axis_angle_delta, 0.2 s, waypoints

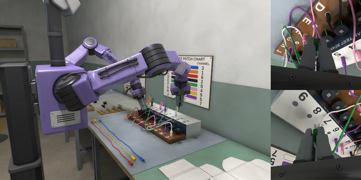R 641 -117 183, 22 29 -93, -88 47 -6, 10. L 531 75 127, 25 -28 -93, 84 54 6, 10. Base. Camera -32 -890 462, 45 87 -20, 89 -46 -1

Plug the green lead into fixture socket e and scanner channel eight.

right position: 2.6 0.6 -2.5; rotation: 0.92 -0.29 -0.27 11.8; gripper: 0.0
left position: 1.6 -2.0 -2.6; rotation: -0.90 -0.35 0.28 11.8; gripper: 0.0
